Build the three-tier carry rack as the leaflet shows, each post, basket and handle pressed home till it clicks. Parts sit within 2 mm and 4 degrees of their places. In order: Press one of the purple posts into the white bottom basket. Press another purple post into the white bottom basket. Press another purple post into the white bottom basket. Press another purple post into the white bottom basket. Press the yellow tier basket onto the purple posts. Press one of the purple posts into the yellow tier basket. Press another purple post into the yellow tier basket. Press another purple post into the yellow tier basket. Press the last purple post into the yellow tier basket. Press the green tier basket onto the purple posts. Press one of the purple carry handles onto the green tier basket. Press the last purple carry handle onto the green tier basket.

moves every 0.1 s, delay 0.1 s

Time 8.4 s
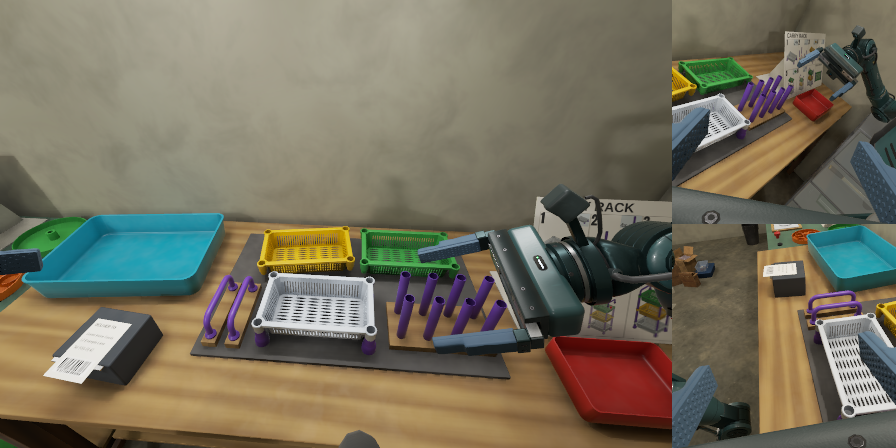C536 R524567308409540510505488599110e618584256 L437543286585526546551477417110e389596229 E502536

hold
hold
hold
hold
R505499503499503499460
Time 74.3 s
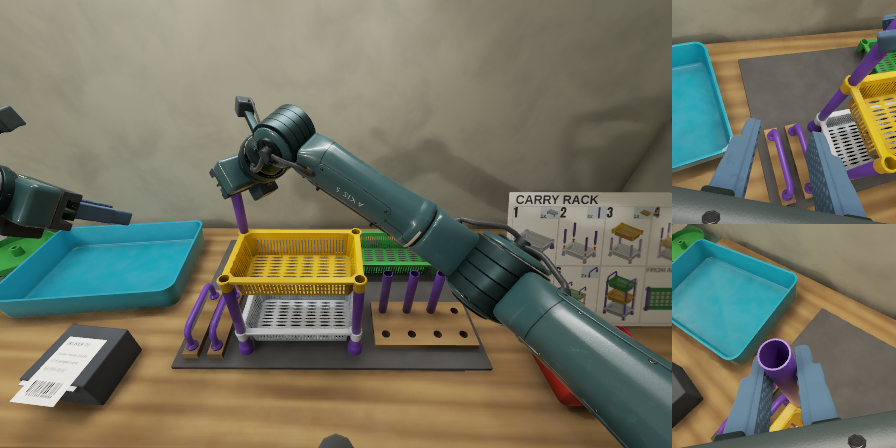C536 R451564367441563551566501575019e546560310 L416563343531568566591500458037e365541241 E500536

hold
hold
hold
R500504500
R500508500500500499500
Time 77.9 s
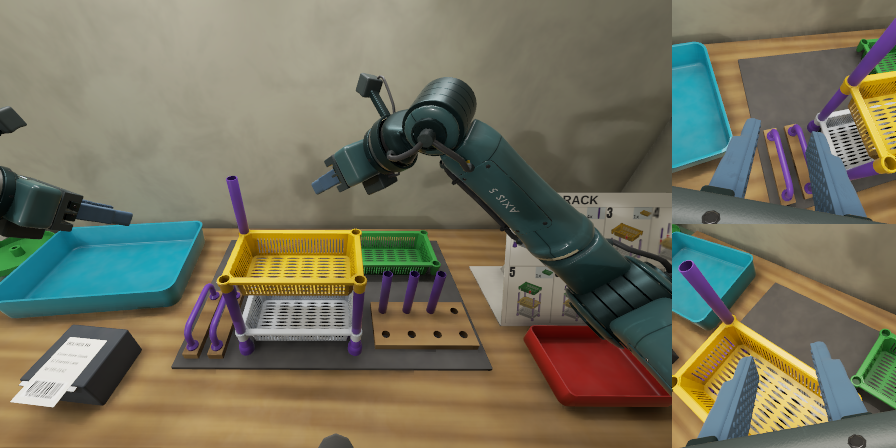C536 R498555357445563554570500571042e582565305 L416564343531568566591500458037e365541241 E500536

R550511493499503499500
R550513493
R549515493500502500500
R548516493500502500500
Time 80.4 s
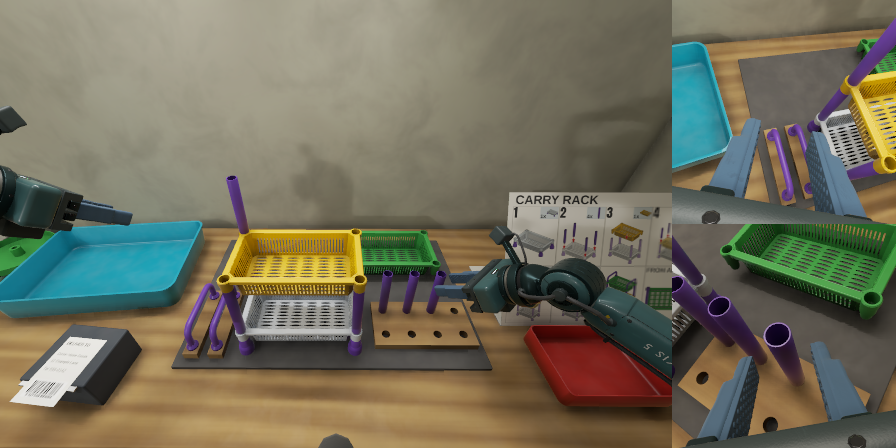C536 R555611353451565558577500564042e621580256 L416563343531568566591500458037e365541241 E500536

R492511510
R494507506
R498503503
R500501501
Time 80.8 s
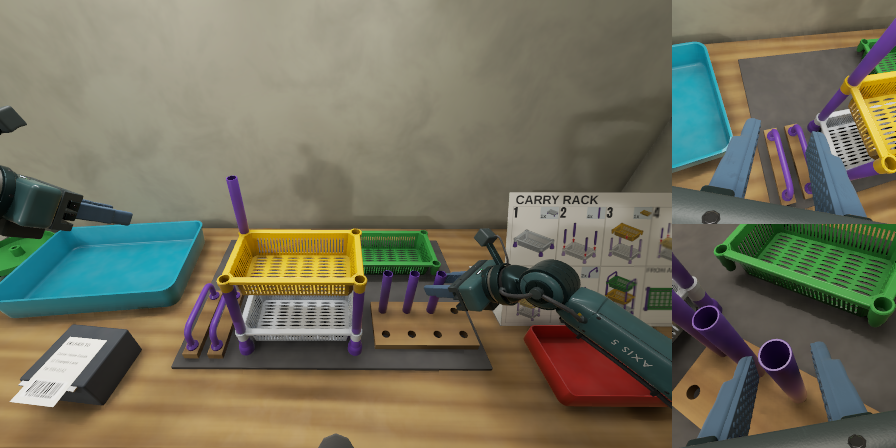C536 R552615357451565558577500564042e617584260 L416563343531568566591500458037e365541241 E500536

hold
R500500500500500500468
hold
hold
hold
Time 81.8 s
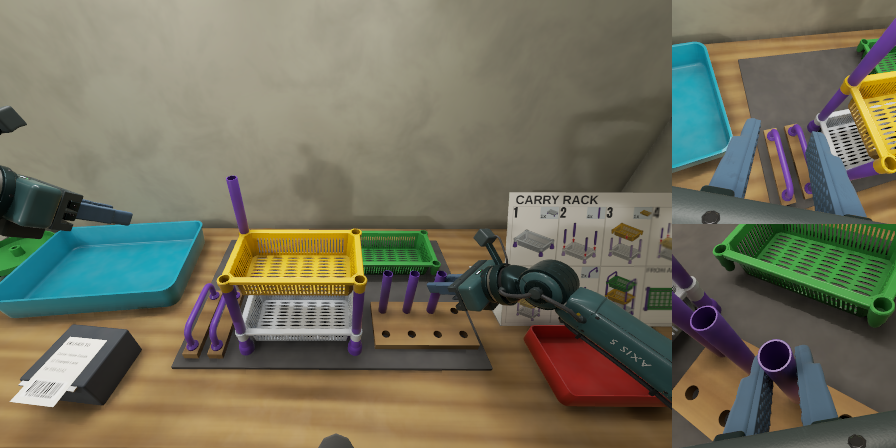C536 R552615357451565558577500564019e617584260 L416563343531568566591500458037e365541241 E500536

R500483500
R500471500
R500462501
R498456501
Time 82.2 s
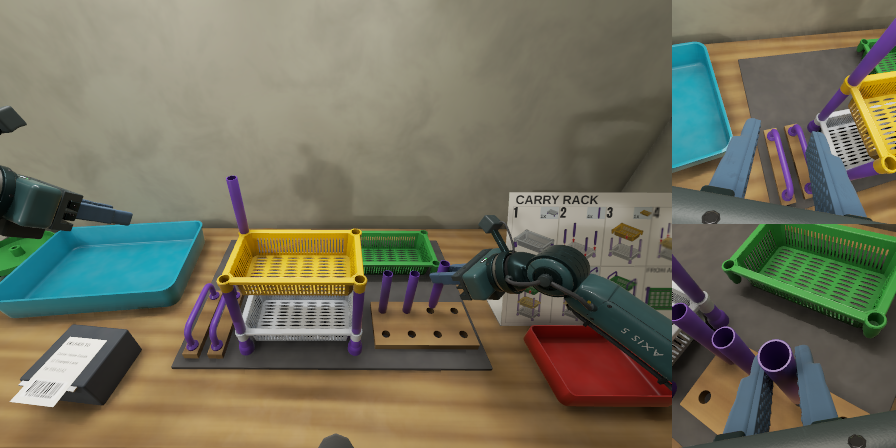C536 R552608357451565559577500564019e618582261 L416563343531568566591500458037e365541241 E500536

R496453501499500500500
R494451503
R491452504500500500500
R487454505
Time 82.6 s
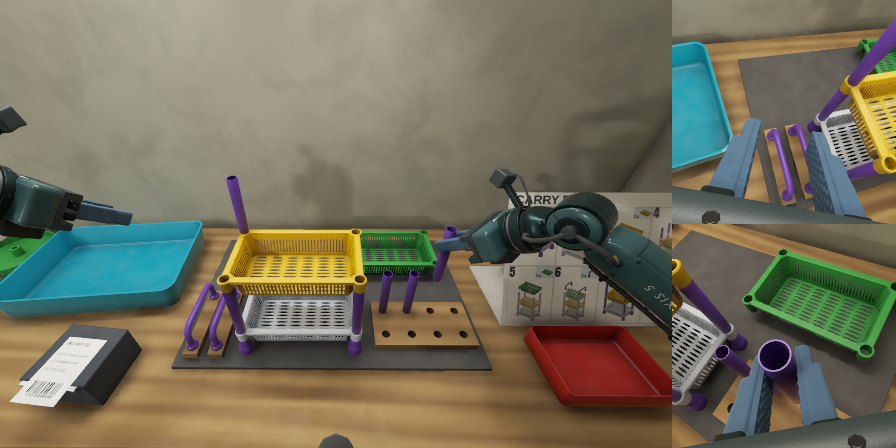C536 R550585358451565558577500564019e618576268 L416563343531568566591500458037e365541241 E500536

R483455507
R477458509
R472462511
R467468514
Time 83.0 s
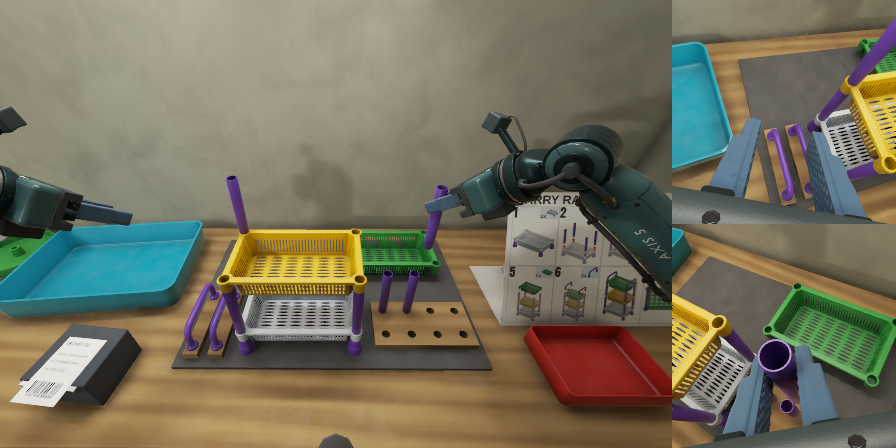C536 R541565361451565558577500564019e612571281 L416563343531568566591500458037e365541241 E500536

R462474515
R459481516
R457487517
R458493517
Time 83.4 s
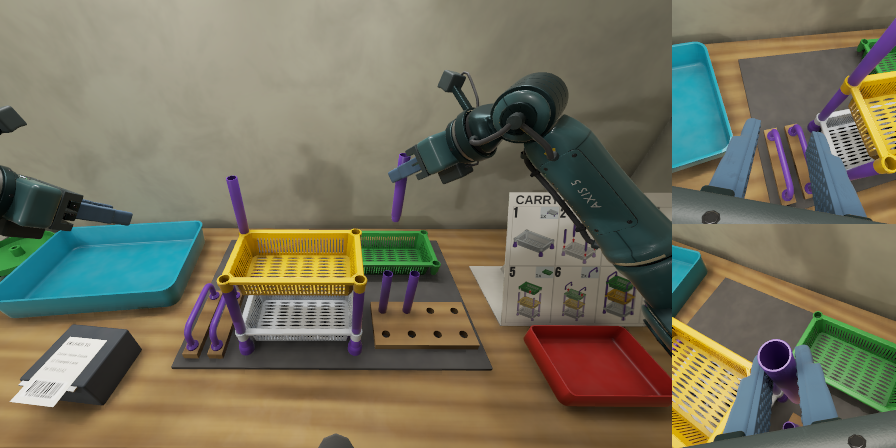C536 R524555368451565558577500564019e599565296 L416563343531568566591500458037e365541241 E500536

R462498515
R473503510
R485506506
R494505503
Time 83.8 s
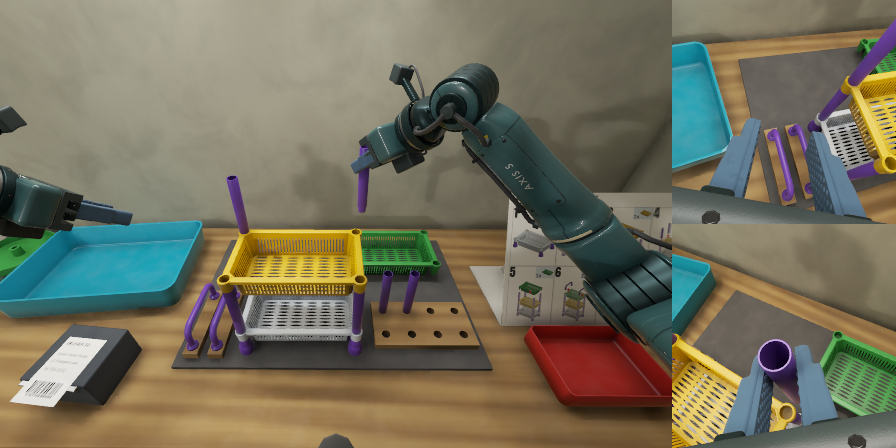C536 R510554373452566558577500564019e586562304 L416563343531568566591500458037e365541241 E500536

hold
hold
hold
R498503492
R497506485
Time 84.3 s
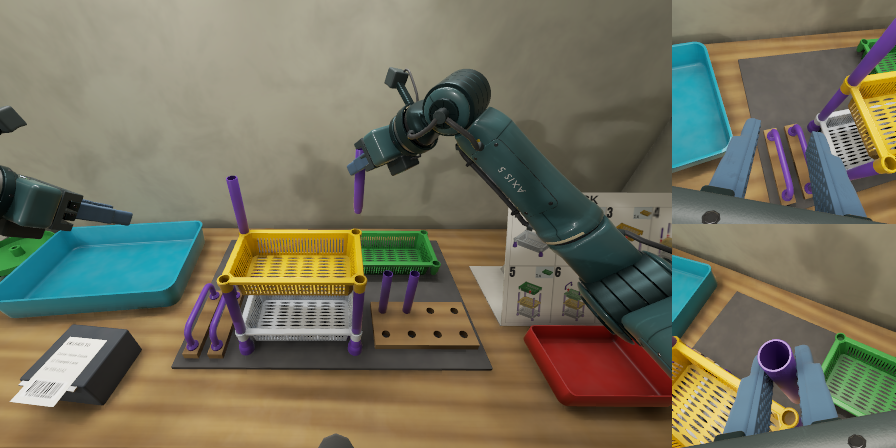C536 R508555374451565558577500564019e585563305 L416563343531568566591500458037e365541241 E500536

R498508485
R499510489
R499510494499500500500
R499509498
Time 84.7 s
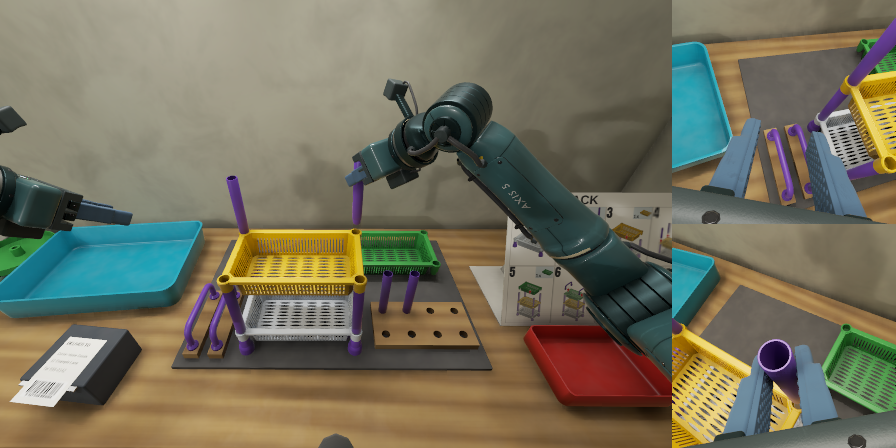C536 R507559368451565558577500564019e587566303 L416563343531568566591500458037e365541241 E500536

R499508500
R500508500
R501508500
R500508500
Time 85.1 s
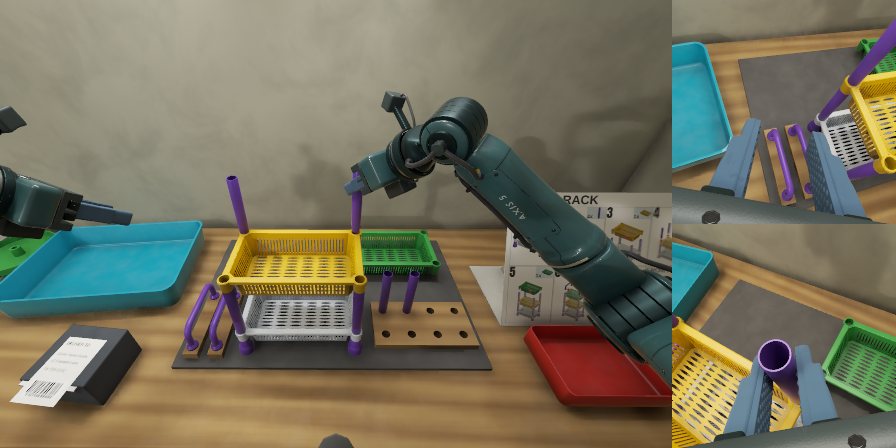C536 R507563368452566558577500564019e587568302 L416563343531568566591500458037e365541241 E500536

R500506500
hold
R500500500
hold
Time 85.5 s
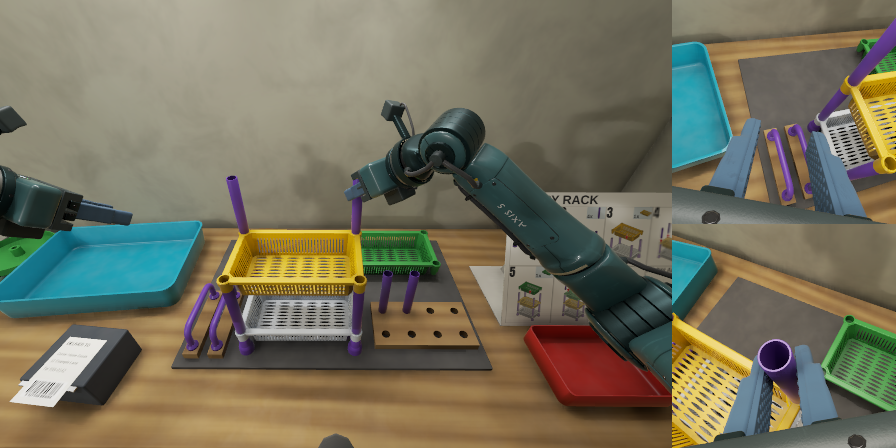C536 R507565368451565558577500564019e588569301 L416563343531568566591500458037e365541241 E500536

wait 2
R500504500
R500508500
R500509500499500499500
R500511500
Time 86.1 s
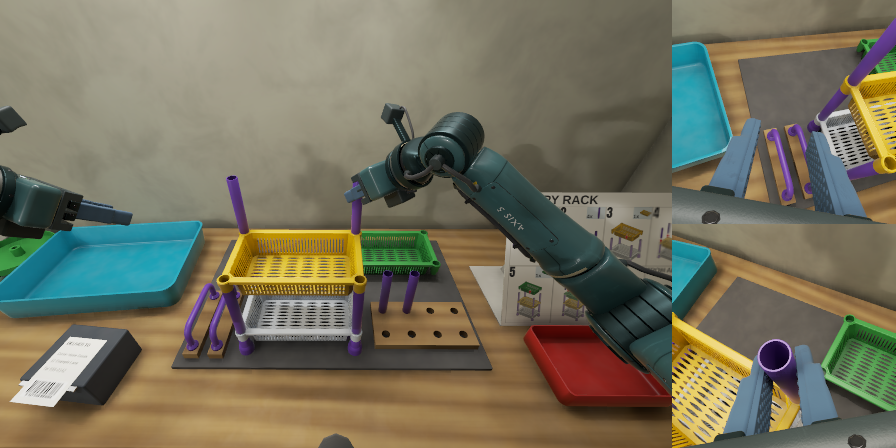C536 R507566368451565558577500564019e588570301 L416563343531568566591500458037e365541241 E500536

R500513500498500498500
R500515500497500498500
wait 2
R500511500497500498500
R500507500498500499500
R500504500
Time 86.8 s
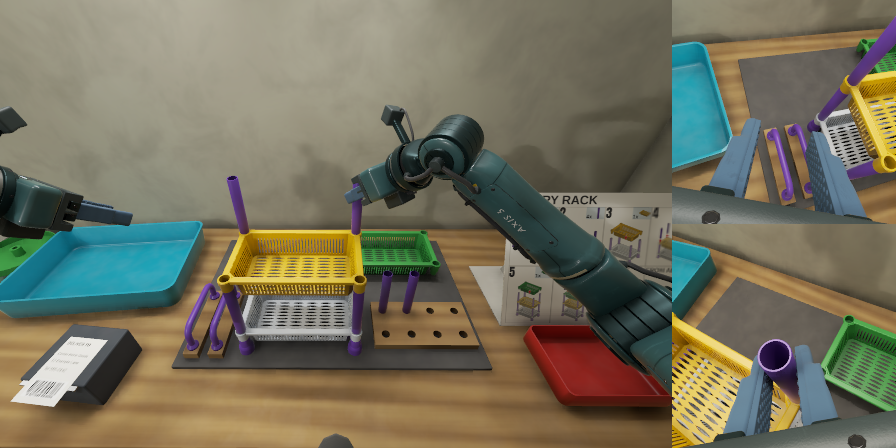C536 R507566368451565559577500564019e588570301 L416563343531568566591500458037e365541242 E500536

R499501500499500500523
hold
R500500501
hold
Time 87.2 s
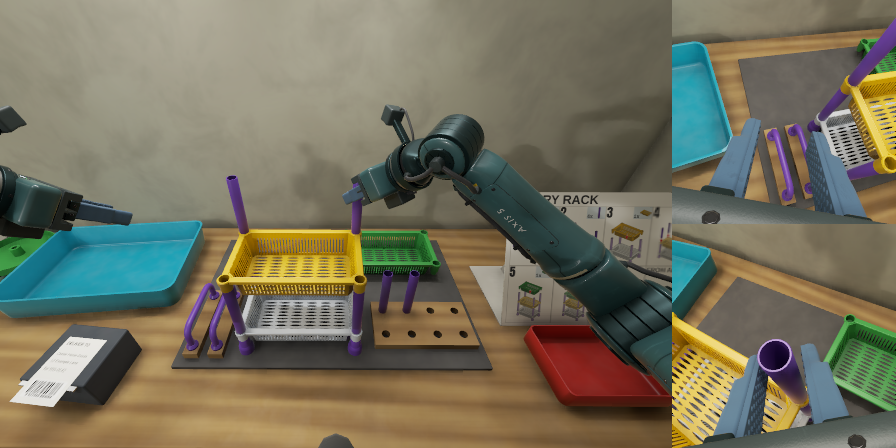C536 R507567367451565558577500564032e588570300 L416563343531568566591500458037e365541241 E500536

hold
hold
R500498499
R502492497
R504484495
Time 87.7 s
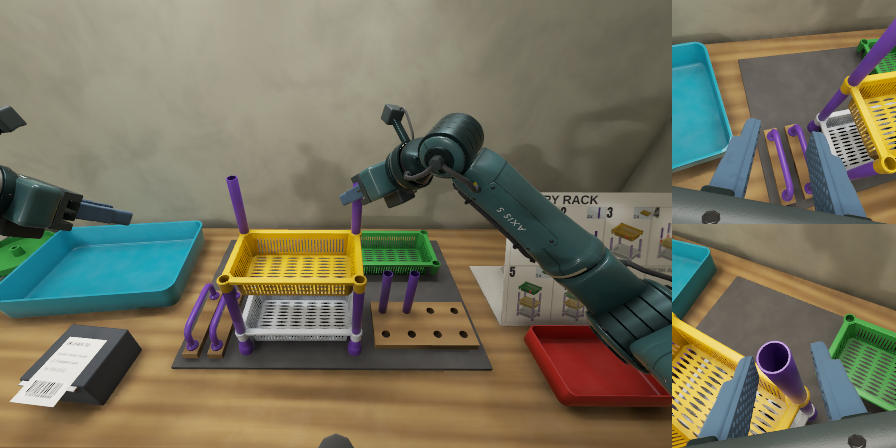C536 R507566368451565558577500564042e588570300 L416563343531568566591500458037e365541241 E500536

R507476492
R511471489
R522477486
R532487483
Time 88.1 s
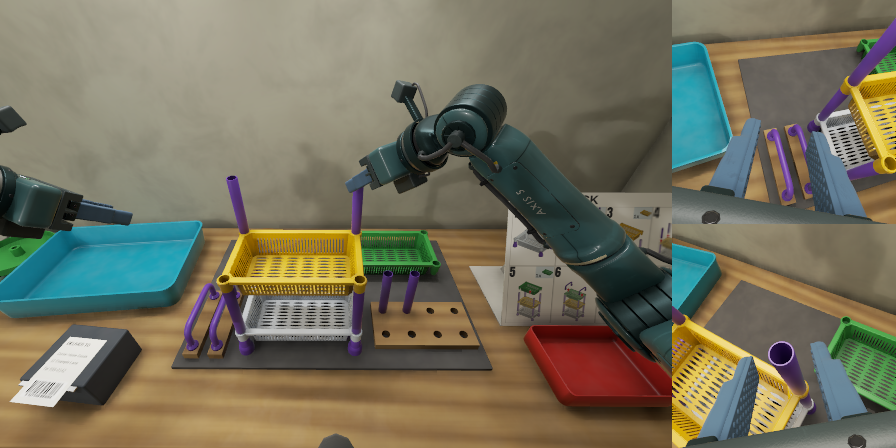C536 R510558365451565558577500564042e590565301 L416563343531568566591500458037e365541241 E500536

R539500482
R543512482e534512470
R540523483
R535532485500500500500
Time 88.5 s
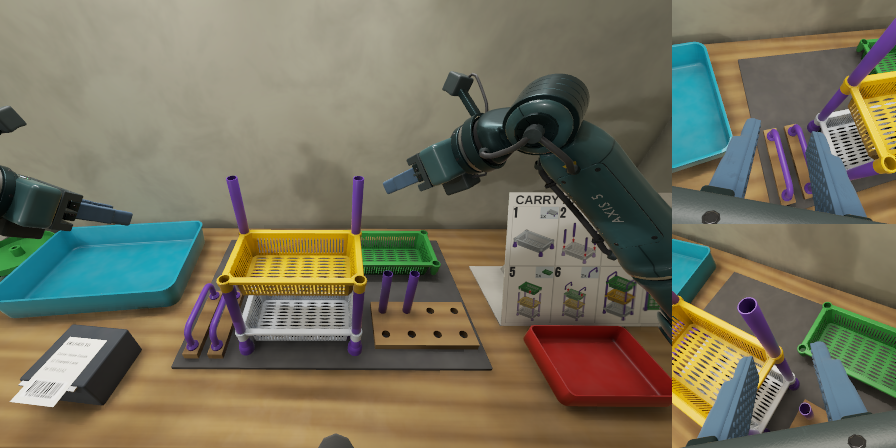C536 R527556356451565558577500564042e604567292 L416563343531568566591500458037e365541241 E500536

R529539488
R523543491
R516547493
R511550495
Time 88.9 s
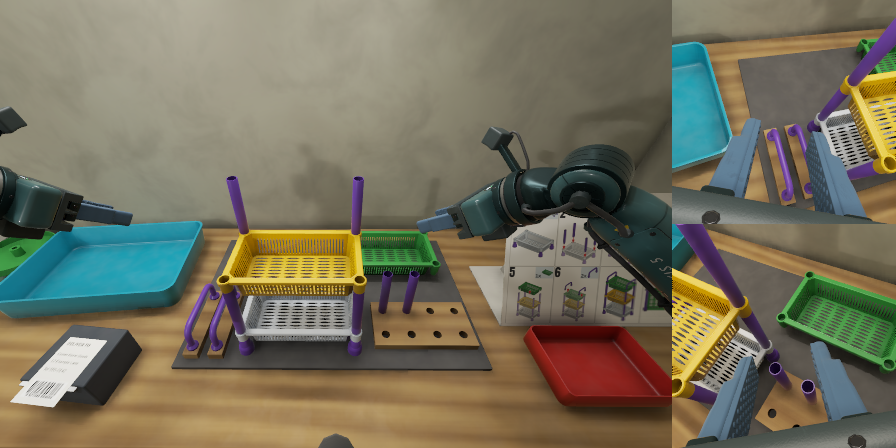C536 R539570351451565558577500564042e616573274 L416564343531568566591500458037e365541241 E500536

R508551496
R505550498501500500500
R502547500
R499543502
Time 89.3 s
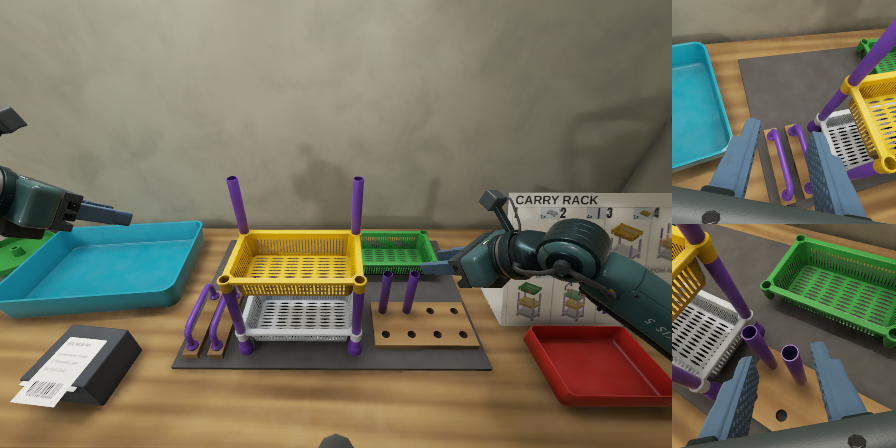C536 R544594349451564559577500564042e619579262 L416564343531568566591500458037e365541241 E500536

R496531504
R495518506
R497509504
hold
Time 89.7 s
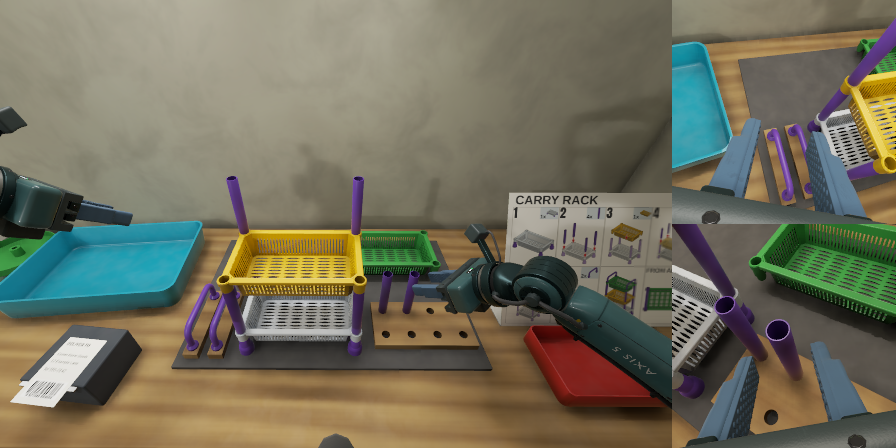C536 R543609351451564559577500564042e617584260 L416564343531568566591500458037e365541241 E500536

L500500500
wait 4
R500499500
hold
hold
